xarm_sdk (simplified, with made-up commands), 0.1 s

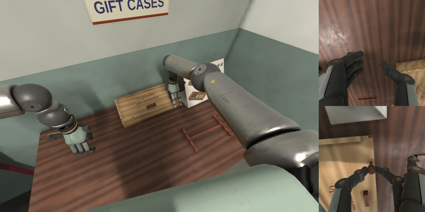R 693 -230 919, -5 -1 -100, -97 -25 5, 12, tips 0 -17 144, 23 88 141, 0 13 146, -23 87 141. L 408 265 1011, 0 -1 -100, 100 0 0, 39, tips 0 30 145, 23 -28 147, 0 -27 147, -23 -28 146. Base. Head -12 50. Camera 132 -14 1540, 63 -14 -77, -21 -98 0
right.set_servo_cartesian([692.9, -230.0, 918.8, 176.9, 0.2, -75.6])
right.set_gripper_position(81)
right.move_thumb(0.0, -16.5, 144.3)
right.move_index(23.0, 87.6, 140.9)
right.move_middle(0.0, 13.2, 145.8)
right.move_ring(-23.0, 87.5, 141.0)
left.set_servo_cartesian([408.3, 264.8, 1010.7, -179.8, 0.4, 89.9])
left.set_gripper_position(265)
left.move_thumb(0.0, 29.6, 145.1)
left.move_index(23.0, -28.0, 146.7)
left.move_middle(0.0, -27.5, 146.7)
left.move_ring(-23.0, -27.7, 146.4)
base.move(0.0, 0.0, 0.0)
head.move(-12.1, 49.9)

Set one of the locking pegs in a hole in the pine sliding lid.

right.set_servo_cartesian([693.0, -230.8, 915.7, 177.0, 0.1, -75.4])
right.set_gripper_position(3)
right.move_thumb(0.0, -4.6, 138.9)
right.move_index(23.0, 87.3, 141.1)
right.move_middle(0.0, -5.6, 136.9)
right.move_ring(-23.0, 90.2, 139.7)
left.set_servo_cartesian([408.2, 264.0, 1010.9, -179.8, 0.3, 89.9])
left.set_gripper_position(267)
left.move_thumb(0.0, 29.8, 145.0)
left.move_index(23.0, -27.7, 146.9)
left.move_middle(0.0, -28.0, 146.4)
left.move_ring(-23.0, -27.5, 146.4)
base.move(0.1, -0.2, 0.0)
